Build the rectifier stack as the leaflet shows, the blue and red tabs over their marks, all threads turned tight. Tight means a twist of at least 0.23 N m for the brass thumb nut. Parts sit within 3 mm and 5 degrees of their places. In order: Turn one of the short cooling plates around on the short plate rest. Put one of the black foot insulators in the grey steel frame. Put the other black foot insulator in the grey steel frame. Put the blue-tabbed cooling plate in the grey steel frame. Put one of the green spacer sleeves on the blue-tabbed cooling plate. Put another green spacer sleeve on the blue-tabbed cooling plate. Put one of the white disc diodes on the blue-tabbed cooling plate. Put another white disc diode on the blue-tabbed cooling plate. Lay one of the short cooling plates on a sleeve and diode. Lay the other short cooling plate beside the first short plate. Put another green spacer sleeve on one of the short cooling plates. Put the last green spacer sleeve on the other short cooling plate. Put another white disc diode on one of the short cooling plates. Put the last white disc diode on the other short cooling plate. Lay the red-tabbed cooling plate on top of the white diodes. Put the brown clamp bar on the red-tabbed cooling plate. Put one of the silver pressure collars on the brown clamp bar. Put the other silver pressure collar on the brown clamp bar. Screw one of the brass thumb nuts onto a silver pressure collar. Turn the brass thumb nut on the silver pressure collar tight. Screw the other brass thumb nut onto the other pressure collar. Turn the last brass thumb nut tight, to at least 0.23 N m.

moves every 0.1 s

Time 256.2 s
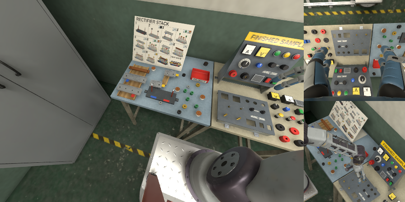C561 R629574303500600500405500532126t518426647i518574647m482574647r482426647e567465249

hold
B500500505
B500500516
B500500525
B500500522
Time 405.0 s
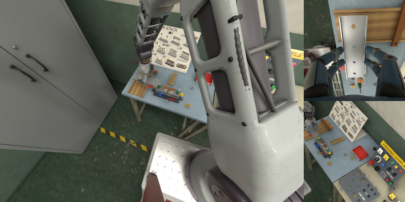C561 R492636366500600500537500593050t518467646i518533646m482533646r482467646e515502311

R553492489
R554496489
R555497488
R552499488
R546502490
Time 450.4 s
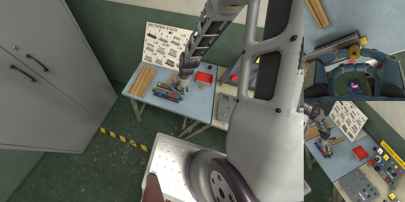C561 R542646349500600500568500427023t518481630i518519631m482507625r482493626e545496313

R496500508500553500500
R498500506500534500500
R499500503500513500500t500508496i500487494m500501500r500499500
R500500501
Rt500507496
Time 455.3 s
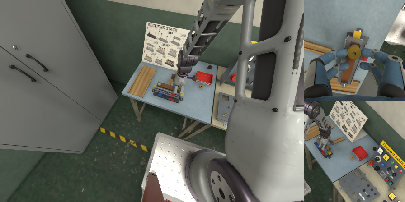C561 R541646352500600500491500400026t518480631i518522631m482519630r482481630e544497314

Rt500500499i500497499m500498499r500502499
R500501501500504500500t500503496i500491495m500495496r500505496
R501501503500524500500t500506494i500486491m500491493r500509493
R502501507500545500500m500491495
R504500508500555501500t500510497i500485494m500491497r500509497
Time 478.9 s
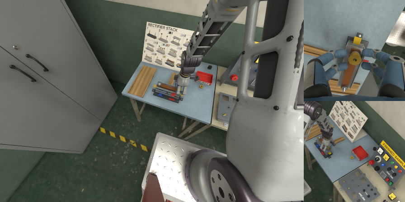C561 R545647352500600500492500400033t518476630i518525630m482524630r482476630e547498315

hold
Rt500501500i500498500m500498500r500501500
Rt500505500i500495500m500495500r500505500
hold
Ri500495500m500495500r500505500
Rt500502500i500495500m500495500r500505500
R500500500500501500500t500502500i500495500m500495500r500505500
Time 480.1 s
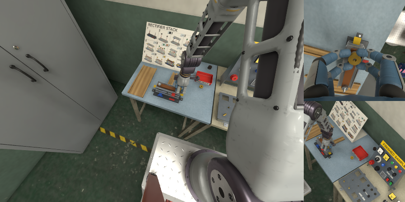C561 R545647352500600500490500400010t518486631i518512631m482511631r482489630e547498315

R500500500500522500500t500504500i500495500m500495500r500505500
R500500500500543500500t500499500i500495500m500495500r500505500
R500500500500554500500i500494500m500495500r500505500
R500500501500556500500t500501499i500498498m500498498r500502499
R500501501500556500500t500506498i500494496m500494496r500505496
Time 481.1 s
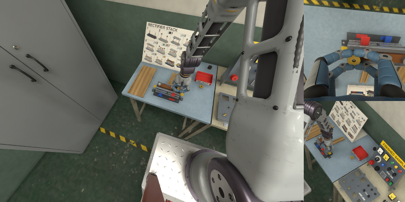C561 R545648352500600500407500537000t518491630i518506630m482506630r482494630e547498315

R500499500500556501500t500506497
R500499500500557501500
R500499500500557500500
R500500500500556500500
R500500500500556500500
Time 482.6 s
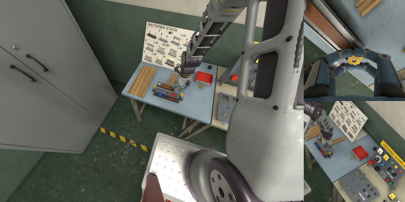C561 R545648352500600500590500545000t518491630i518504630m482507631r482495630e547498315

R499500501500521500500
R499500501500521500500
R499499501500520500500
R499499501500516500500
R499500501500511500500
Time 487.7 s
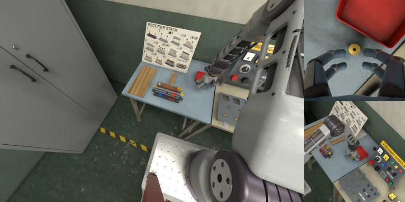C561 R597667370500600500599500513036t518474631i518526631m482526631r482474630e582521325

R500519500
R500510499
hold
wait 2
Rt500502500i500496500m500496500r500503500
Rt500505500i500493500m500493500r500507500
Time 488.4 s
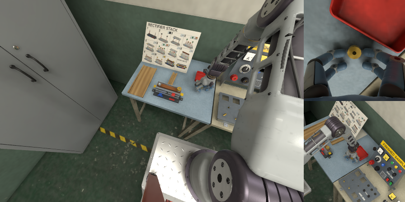C561 R597671370500600500599500513036t518475631i518526631m482526631r482474630e583525327

Rt500508500i500490500m500490500r500510500
Rt500509500i500495500m500495500r500507500
Rt500499500i500500499m500495500r500505500
Ri500497498m500498499r500501499
Rt500499498i500491496m500495497r500504498
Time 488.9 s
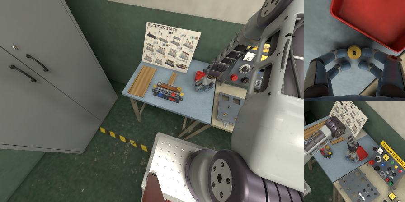C561 R597671370500600500599500513027t518478631i518521631m482517631r482483630e583525327

Rt500504497i500488495m500492495r500507496
R499493500500495500500t500506497i500489496m500491496r500508496
R498482501500487500500t501509496i500489496m500492497r500509497
R492469500500476500500t501509496
R483460500499465500500t500510496i500489496m500496499
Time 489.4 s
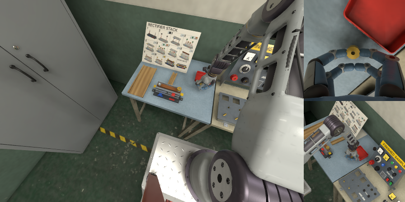C561 R596664370500600500595500532023t519479630i518518630m482507626r482493626e581520324

R473459500499456500500t500509497i500488495m500498500
R463467500500450500500
R457477499500448500500
R454486500499448500500t500507496i500489495m500499500r500500501
R455491500499447500500t500506497i500490496m500501501r500499501
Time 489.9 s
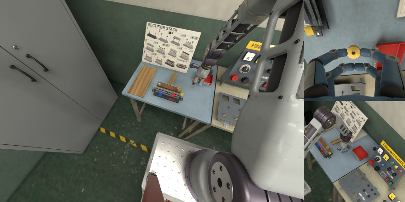C561 R577649369500600500536500593023t519479631i518518631m482507626r482493627e567506320

R456494499500447500500t500505497i500491497m500502501r500498501
R456494499500447500500i500492497m500502501r500498501
R456495500499447500500t499504498m500502501r500498501
R456494500499447501500
R456494500500448501500
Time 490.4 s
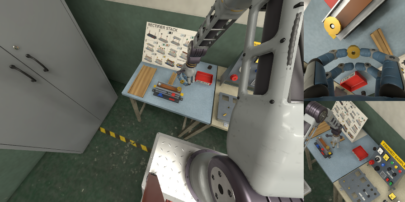C561 R554646369500600500443500582024t518479631i518518632m482509628r482491628e552503319

R455495500500448500500t500505498i501491496
R454495500500447500500i501491496m500499499r500501499
R452494500500447500500t501506497
R449493499500448500500i501490496
R450494499499452500500t500506497i501490496
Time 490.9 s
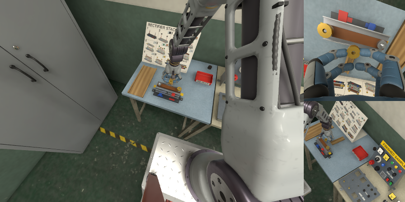C561 R528643369501600501400501500024t519479631i518518632m482508627r482491628e537501317

R454496499499459501500m500499500r500501500
R462498500500469501500t500507497i501490495
R471500500500480500500i501490495m500499500
R483501500500489500500t500506497i501490495
R493501500
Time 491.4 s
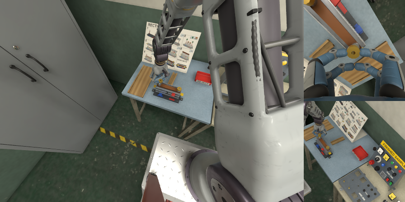C561 R511642368500600500413500451023t519479631i518518631m482508627r482492627e527503315

R499500500500499501500
Ri501491496
hold
Rt500505498i501491496m500501501r500499500
R500501500i501491496
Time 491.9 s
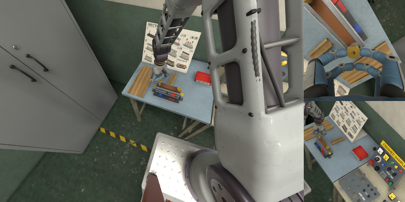C561 R510642368500600500413500451023t518479631i518518631m482508627r482492627e527503315

R499503499i501491496
R498504499i501492496
R499504499i501492497m500501500
R500504500i501492497
R500504500500500499500i501492497
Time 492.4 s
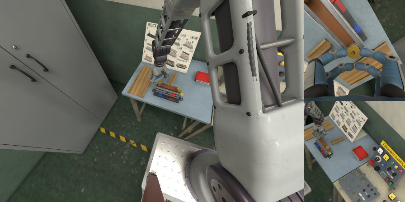C561 R510644368500600500413500451024t518479631i518518632m482509628r482491628e526504316

R500504500i501491496
R500504500i501491496
R501505500i501491496
R500505500i502491496m500499500
R500504500i502491496
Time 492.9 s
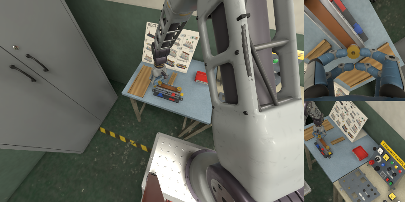C561 R510646368500600500413500451024t518479631i518518632m482509628r482491628e526505317

Ri502491496
R500500500t500506498i502490496r500501500
Ri502490496m500499499
Ri502490496
Ri502490496
Ri502490496
Ri502490496
R501500500500507500500t500508496i502488494m500498499r500502498
R505500501500528500500t500510496i502486493m500496498r500504498
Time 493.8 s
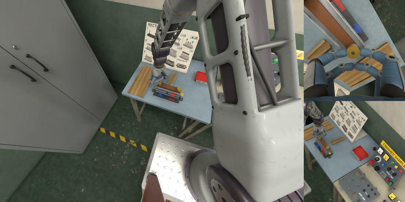C561 R510646368500600500411500454023t518479631i518518631m482507627r482492627e526506317

R508500502500549501500i502486493
R509500501500558501500i502486493
R509500499500559500500t500508496i502486493m500498499r500502499
R508500497500559500500i502487494
R508500496500560500500t500507496i502487494m500499499r500501499
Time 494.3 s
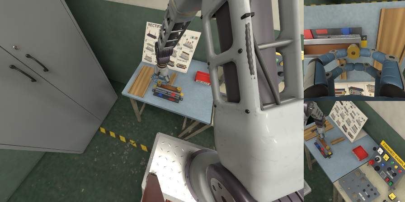C561 R514646369500600500412500548023t518479631i518518631m482506627r482493627e528505318

R507500494500560500500i502488494
R505500493500559500500i502488495m500499500r500501500
R503500492501559500500i502488495
R502500491501559500500i502488495
R499500491500559500500i502488494r500501499
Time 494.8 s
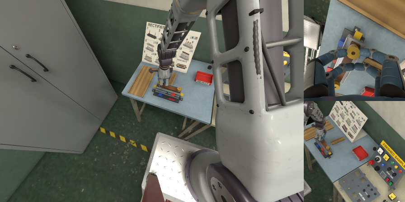C561 R517646365500600500501500600023t518479631i518518631m482507627r482493627e530503317

R497500491500559501500t500507497i502488494
R496500492500560500500i502488494
R494500493500560500500i502488494m500499499
R492500495500559500500i502489494
R491500496500559500500i502488494
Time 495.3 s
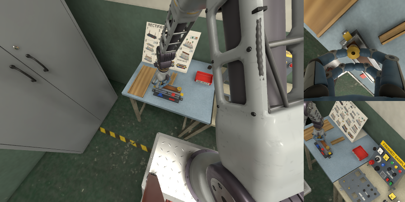C561 R515646361500600500589500546023t518479631i518518631m482506627r482493627e528502315

R491500498500559500500i502488494
R490500500500560500500i502488494
R490500502501560500500i502488494
R491500504501559500500t500508496i502488494
R492500506500559500500i502488494
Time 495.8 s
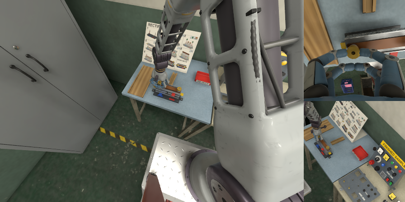C561 R510646360500600500582500443023t518479631i518518631m482507627r482493627e525502315

R494500506500552501500i502488494
R497500504500531500500t500508497i502488494
Ri502488494
R500500501500501500500i502488494
Ri502488494
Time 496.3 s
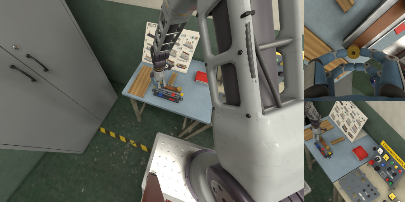C561 R509647362500600500546500411023t518479631i518518631m482507627r482493627e524503315

Rt500505498i502492497
Rt500501500i500498500r500501500
Rt500499500i500499500m500501500r500499500
Ri500500499
Rt500499499i500500499m500502500r500498500
Rt500499499i500501499
R501500499500493500500t500496499i500503499m500504500r500496500
R503500497500472500500t500494500i500507500m500511502r500489502
R506500495500452500500t500496501i500507500m500514503r500487503
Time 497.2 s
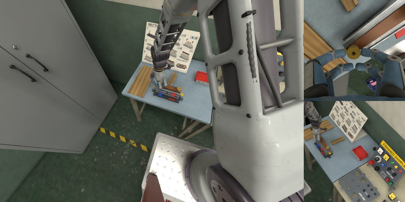C561 R509646361500600500560500420032t518474630i518522631m482511627r482488627e525503315

R507500495500443500500t500500501i500503500m500512503r500488503
R508500497500442500500t500503500m500508502
R509500499500442500500r500496501
R510500500500442499500i500499500
R509500502500441499500
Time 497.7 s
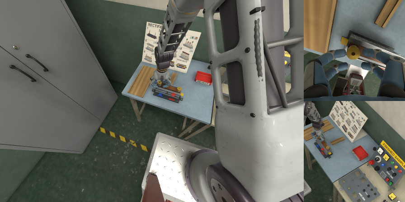C561 R514646360500600500599500513035t518475631i518526631m482524630r482476630e527502315

R507500504500441500500
R506500506499442500500
R506500507500442500500
R504501508500442500500
R502500509500442500500
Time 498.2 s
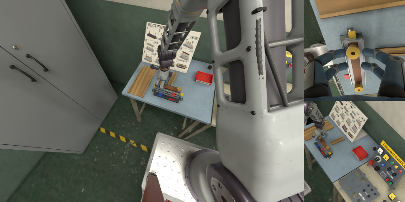C561 R517647363500600500537500593034t518475631i518525631m482524630r482476630e530503316

R500500509500441499500
R499500509500441500500
R496500508500442500500
R495500507500442500500
R493500506500442500500
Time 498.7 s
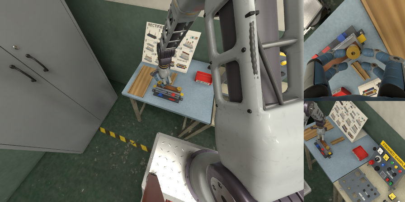C561 R516646368500600500437500577034t518475631i518525631m482524630r482476630e529505318

R492500505500442500500
R491500502500442500500
R491500501500441500500
R492500499500441500500
R492500497501442500500
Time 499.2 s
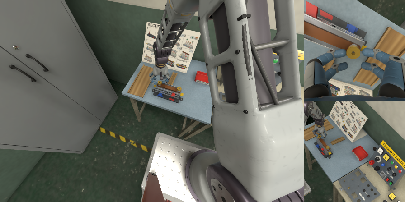C561 R511647369500600500402500482034t518475631i518525631m482524630r482476630e527506318

R492500495501442500500
R493500494500442499500
R495500493500442499500
R497500492500442500500
R499500491500441500500
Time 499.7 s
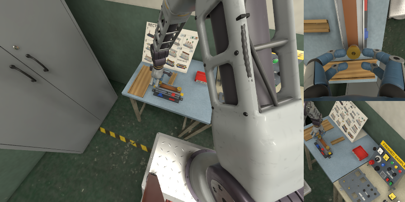C561 R508647366500600500468500405034t518475631i518525631m482524630r482476630e524505316

R500500492500448500500
R500500495500470500500
hold
hold
hold
Rt500503500i500497499m500498500r500502500
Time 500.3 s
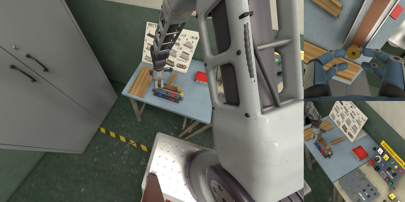C561 R508647363500600500515500401034t518475631i518525631m482524630r482476630e524504315

Rt500506500i500494499m500495500r500506500
Rt500509500i500490500m500491500r500509500
Rt500500499i500499500m500499500r500501500
R500500499t500502498i500496498m500497498r500503498
R500500500500504500500t500505495i500491494m500494495r500506495
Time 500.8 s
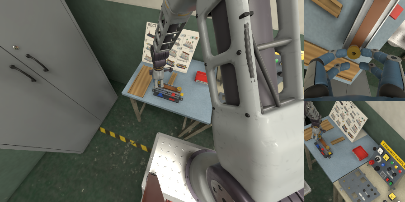C561 R508646363500600500515500401027t518478631i518521631m482519630r482481630e524504315

R499500504500523500500t500509495i500488493m500489494r500511494
R500500507500544500500
R501499508500556500500t501508498i500491497m500496500r500504500
R503499508500558500500t501509497i500489496m500498501r500502501
R505500507500558500500t500510496i500488495m500498500r500502500
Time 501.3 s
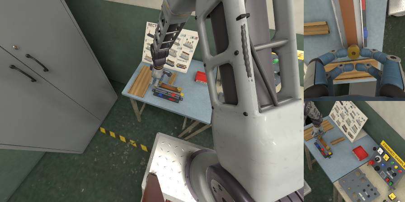C561 R509646367500600500444500417023t519480631i518519630m482509626r482491626e525505317

R506500506500559500500t500511495i500486494m500496499r500504499
R507500505500559500500
R508500503500559500500m500498499r500502499
R509500501500558500500
R509500500500558500500
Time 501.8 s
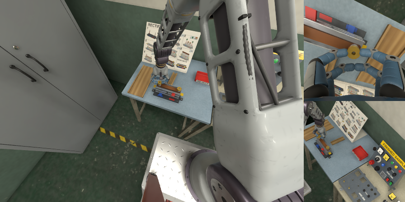C561 R513646369500600500400500509023t519480631i518519630m482507625r482493625e527506318

R508501498500558500500
R507501496501559500500
R506500495501559500500
R505500494500559500500
R504501493500558500500
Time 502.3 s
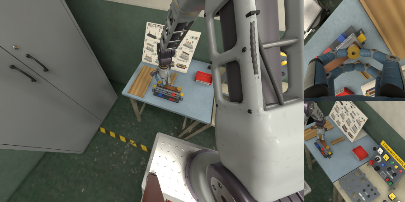C561 R517646367500600500460500591023t519480631i518518630m482507625r482493625e530504317

R502501492500558500500
R500500492500559500500
R498500492500559500500
R496501493500558500500
R495501494500558500500
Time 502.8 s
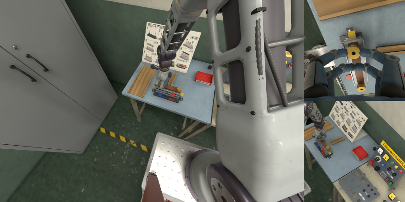C561 R516647362500600500560500580023t519480631i518518630m482507625r482493625e529502316

R493500495500559500500
R492501496500559500500
R492501498500558500500
R491501500500558500500
R491501502500559500500
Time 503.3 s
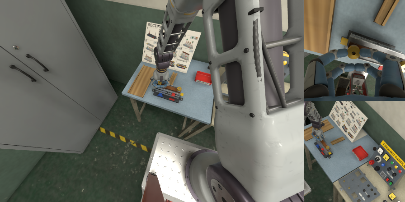C561 R512647360500600500599500487023t519480631i518519630m482507625r482493625e526502315

R492501503500559500500
R493501505500558500500t500510495i501487493m500499500r500501500
R494500506500554501500
R496500504500535501500
R499501501500514500500i501487494
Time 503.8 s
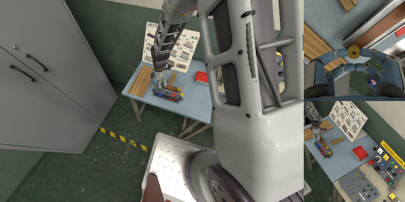C561 R509647362500600500548500412023t519480631i518519630m482507625r482493626e525503315

Ri501487493m500500499r500500499
Rt499509495i501489494m500501500r500499500
Rt500507497i501491496m500501500
R500500500t500502499i500497499m500499500r500501500
Rt501500500i500500501m500499500r500501500
Rt500499500i500501500m500501500r500499500
hold
Rt500499499i500501499m500502500r500498500
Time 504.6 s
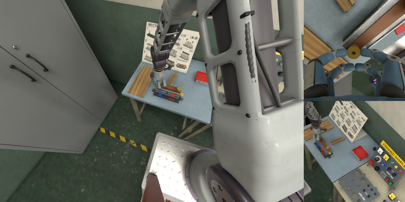C561 R509647362500600500546500411026t519478631i518520630m482508625r482492626e524503315

R501501499500495500500t500497499i500503499m500503500r500497500
R503500497500476500500t500494501i500507500m500510502r500490502
R505500496500456500500t500494500i500507500m500513503r500487503
R507500496500445500500t500498500i500504501m500512504r500488504
R508500496500442500500t499502499i500500501m500508503r500492503
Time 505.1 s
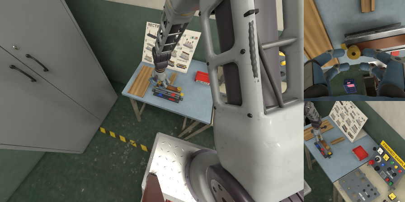C561 R511647360500600500590500457039t519472631i518527630m482521629r482479629e525503315

R509500498500442500500r500495502
R509500500500442500500i500498500m500502501
R509500502500442500500t500501500
R508500504500441500500m500501501
R507500506500441500500
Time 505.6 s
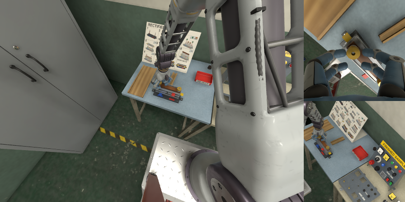C561 R516647361500600500581500558034t518475630i518525631m482524630r482476630e528502315

R506500507500442500500
R504500508500442500500
R502501508500442500500
R501500508500442499500
R499500509500442499500
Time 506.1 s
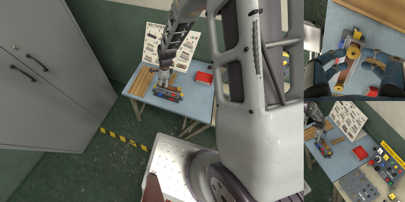C561 R517647365500600500489500599034t518475630i518525631m482524631r482476630e530504317

R496500509500442500500
R495500507500442500500
R494500506500441500500
R492500505500441500500
R492500503500442500500
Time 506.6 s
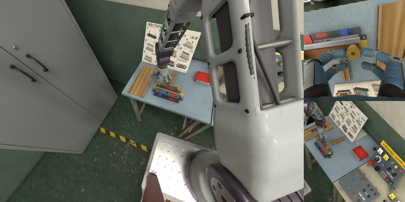C561 R514647369500600500408500538034t518475630i518525631m482524631r482476630e528505318

R491499501500442500500
R491500500500442500500
R491500498500442500500
R492500495500442500500
R493500494500442500500
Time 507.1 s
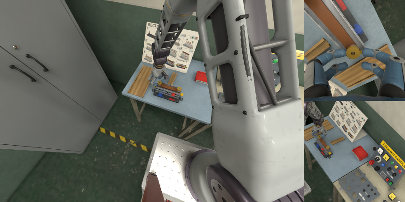C561 R509647367500600500421500438034t518475630i518525631m482524631r482476630e526506317

R495500493500442500500
R497500492500442500500
R498500491501442500500
R499500492500446500500
R500500495500465499500
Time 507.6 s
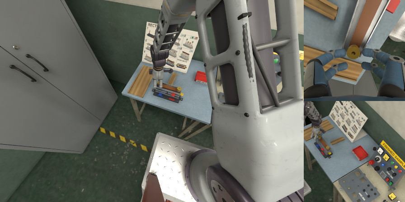C561 R508647364500600500510500400034t518475630i518525631m482524631r482476630e524504316

hold
R500500499500498500500
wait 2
Rt500502500i500498500m500498500r500501500
Rt500505500i500495500m500495500r500505500
Rt500509500i500491500m500491500r500508500
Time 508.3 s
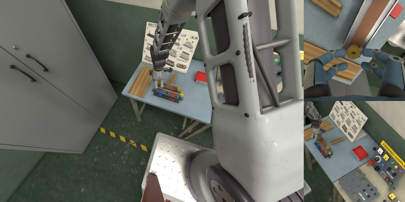C561 R508647363500600500515500401031t518477630i518523631m482523631r482477630e524504316

Ri500493500m500495500r500510501
Rt500497500i500495500m500495500r500504501
R500501500500504500500i500500499m500496500r500504500
R500501503500524500500t500502497i500493496m500495497r500503497
R500500507500545500500t500508496i500489494m500490494r500509494
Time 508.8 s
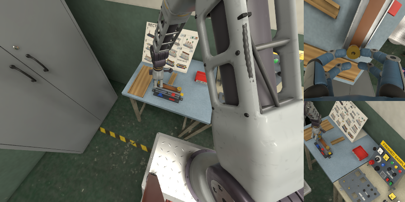C561 R508647364500600500501500400027t518477631i518519631m482514630r482485630e524504316

R502500509500555500500t500511495i500484492m500488492r500512492
R503500509500558500500m500491495r500509495
R505500508500558500500t500512496i500483492m500493498r500507498
R506499507500558500500
R507500505501558500500
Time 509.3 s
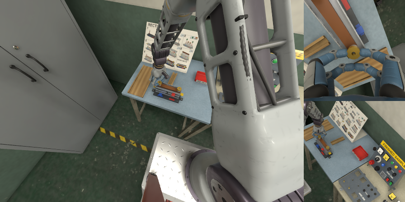C561 R510647368500600500415500448023t518479631i518518630m482506626r482493626e526506318

R508500503501558500500t500511495
R509500501500558501500
R509500500500559501500t500510495i500485493m500496498r500504498
R508500498500559500500t500509495m500497498r500503498
R508500497500558500500t500509496i500486494m500498499r500502499
